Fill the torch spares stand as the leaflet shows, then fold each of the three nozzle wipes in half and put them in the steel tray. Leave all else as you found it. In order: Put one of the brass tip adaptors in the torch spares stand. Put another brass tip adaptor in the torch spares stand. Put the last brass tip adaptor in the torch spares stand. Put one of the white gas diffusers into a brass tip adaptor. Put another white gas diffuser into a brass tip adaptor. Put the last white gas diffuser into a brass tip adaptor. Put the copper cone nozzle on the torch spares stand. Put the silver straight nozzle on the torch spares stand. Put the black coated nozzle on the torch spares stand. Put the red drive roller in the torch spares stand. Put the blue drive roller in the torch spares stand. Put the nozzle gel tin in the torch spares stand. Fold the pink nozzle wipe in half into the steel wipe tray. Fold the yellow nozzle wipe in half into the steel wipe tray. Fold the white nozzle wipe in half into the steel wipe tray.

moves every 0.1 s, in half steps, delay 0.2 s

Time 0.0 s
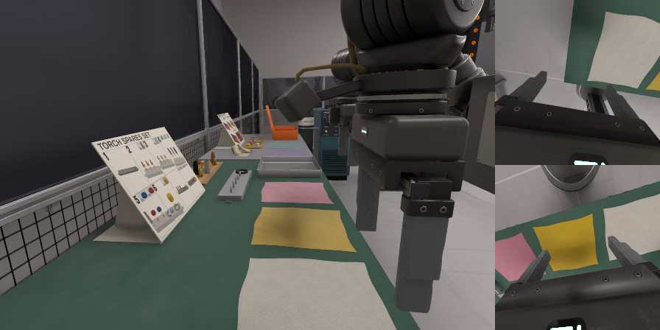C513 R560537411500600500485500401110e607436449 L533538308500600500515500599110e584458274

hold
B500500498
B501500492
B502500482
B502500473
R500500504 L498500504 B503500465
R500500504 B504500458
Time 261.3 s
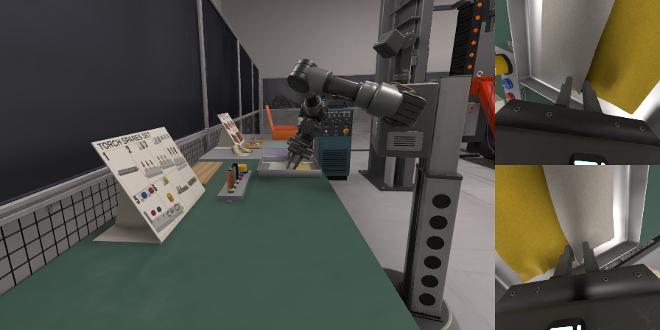C513 R555583617457590505411456510020e604486661 L550583568456590505589544490020e556478529

R522474497500500496500 L520474497500500496500
R522470497500500494500 L520470497500500494500
R520464497499500488500 L518464497499500488500
R516462497497500484500 L518464497497500484500
R512460499497500478500 L514462497497500478500
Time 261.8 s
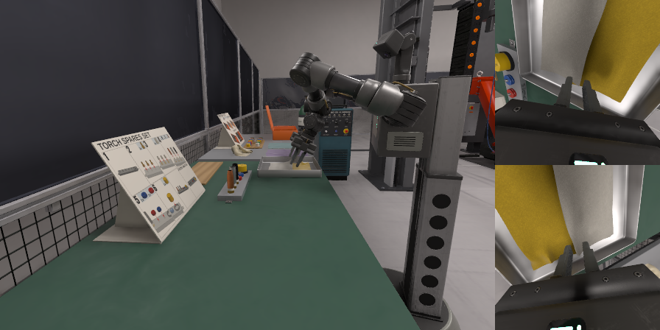C513 R560576617458591505410458510020e607480662 L554576568459591505590542490020e558472528

R512462499497500474500e511462487 L512460499497500474500
R508460498497500472500 L506458500497500472500
R502456498497500474500 L504456500497500474500
R500454500497500478500 L500454498497500478500
R502456500499500480500 L500456500497500480500
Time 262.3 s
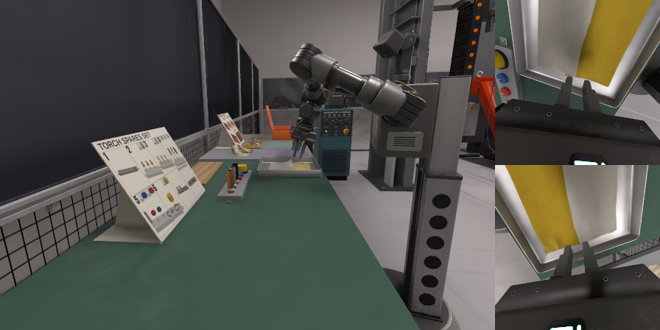C513 R563567616477597503403477511020e610471660 L558566568477597502597523489020e556466517

R500458500499500482500 L500460500499500484500e503480478
R500464498497500486500 L500464500499500486500
R500468500498500490500 L500470500499500488500
R500474502500500490500 L500474502500500490500
R500480500500500492500 L500480500498500494500
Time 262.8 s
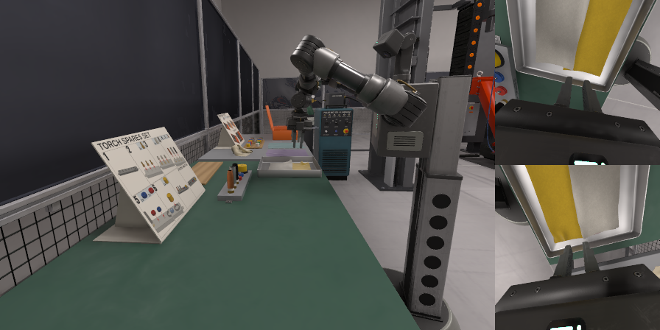C513 R563555616494600500401494511020e611464655 L558555567494600501599506489020e556461510

R500486500 L500486500498500496500
R500492500500500498500
L500498500
hold
hold
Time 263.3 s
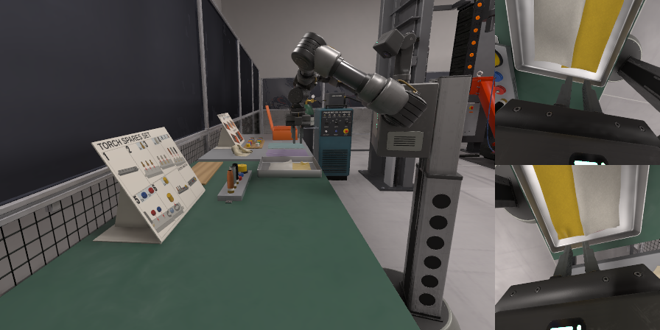C513 R563550616500600500401500511020e611462653 L558551568500600500599500489020e557459509

R506498500500500500540 L502496490500500500540
R512494501500500500540 L503492478500500500540
R520490505500500500540 L504488464500500500540
R526486505500502500540 L504486450500502500540
R534480506500502500540 L505480434500502500540
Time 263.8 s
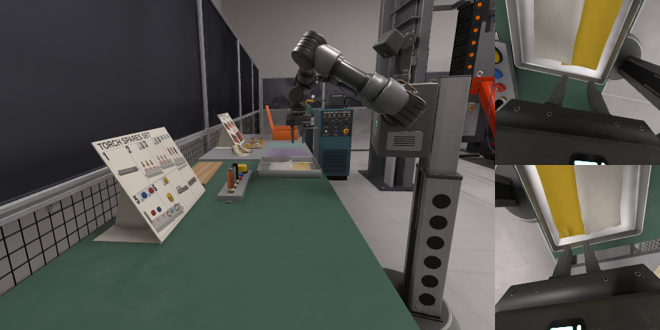C513 R564550617500600500401500511022e612461654 L558550566500600500599500489037e557459507

R540476508500502500540 L506476424500502498540e502478420
R551474512500502500540 L506472414500502498530e508478410
R555472511500504500530 L508472410500504500500e512482405
R559468511 L508470406e515484401
R557468511 L508472408500502498500e519486403
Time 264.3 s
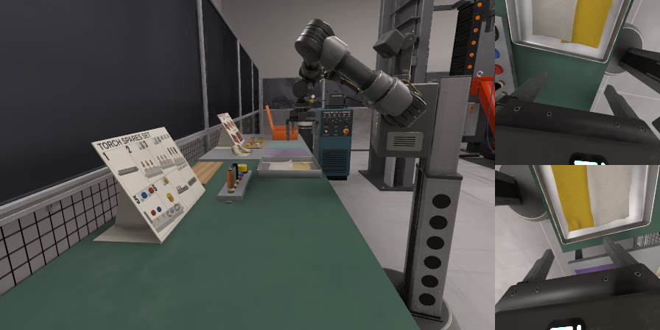C513 R575544619500600500401500513102e619458659 L559544546500600500599500487110e557454489

R553472512500502498500 L506472410498502498500e522490407
R545476510500504498500 L506476416498504500500e524496415
R536480508 L505480430e523498427
R530484509 L503482442e521500441
R520488505 L502486460e516500459
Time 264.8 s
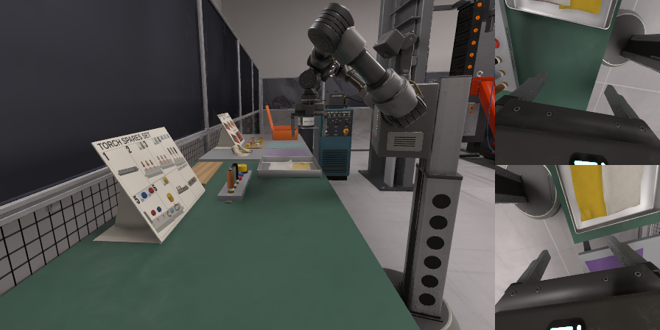C513 R589537622500600500401500516110e631453666 L561537522500600501599500484110e562452463

R514494503 L501492474498502498500e511500473
R508496502500502500500 L499496486
hold
hold
hold
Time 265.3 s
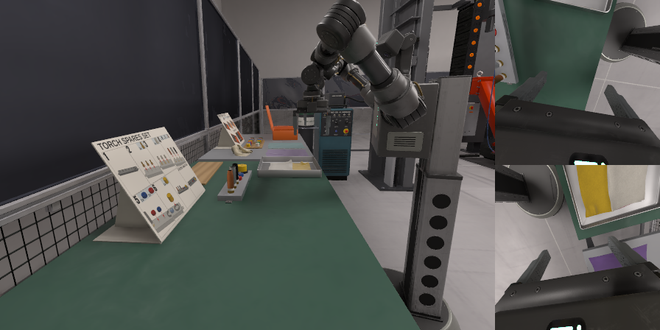C513 R593534623500600500401500517110e636452668 L562534514501600500599499483110e566452453

hold
hold
hold
hold
hold
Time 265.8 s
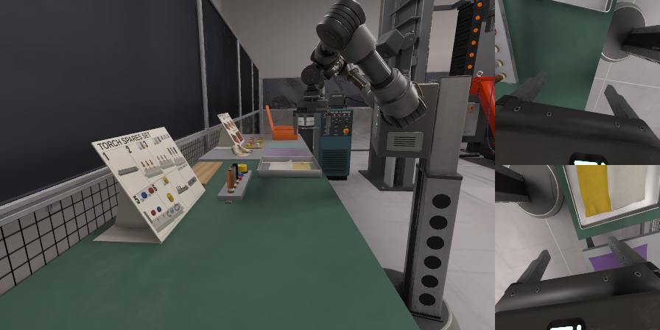C513 R593534623500600500401500517110e636452668 L562534514501600500599499483110e566452453

hold
hold
hold
hold
hold
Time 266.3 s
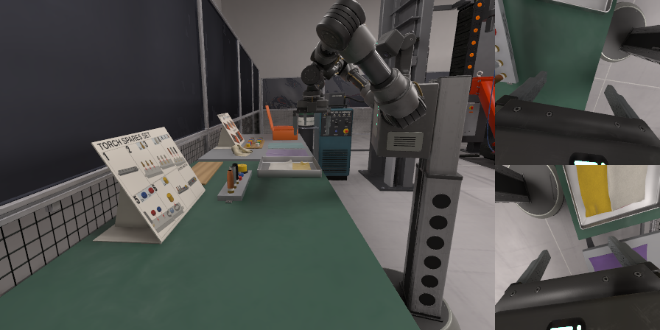C513 R593535623500600500401500517110e636452668 L562534514501600500599499483110e566452453

done
